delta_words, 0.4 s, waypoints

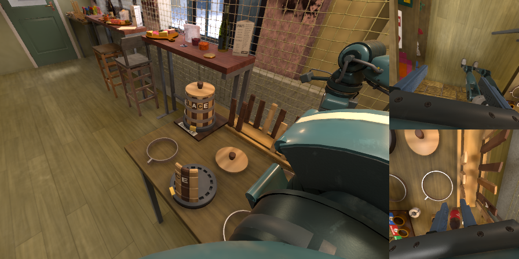R 363 338 392, -1 100 0, 58 1 81, 26. L -535 128 -114, 0 100 0, 73 0 68, 110. Base. Head -43 41. Camera 1424, 0 66 75, 100 0 0

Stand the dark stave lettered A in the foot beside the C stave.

R right 105 down 20 away 35 cw 9 tipright 1 L up 1 B500500500 E501500
